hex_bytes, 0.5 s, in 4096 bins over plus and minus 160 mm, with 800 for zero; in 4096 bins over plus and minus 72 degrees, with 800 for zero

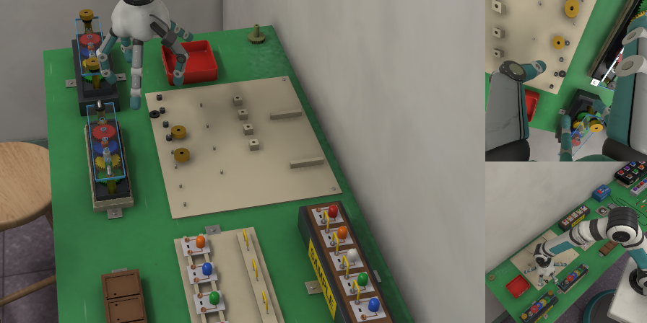R -167 800 1150, 0 100 0, -94 0 34, 104, tips 0 -63 147, 113 -37 129, 35 48 147, -34 47 147, -113 -37 129. Base. Camera 904, 1 66 75, 100 -1 0

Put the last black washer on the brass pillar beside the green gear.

7707A0A7E8027FF85861180081B7F78028017F880080080080C7FE8008017FF7F1800800800
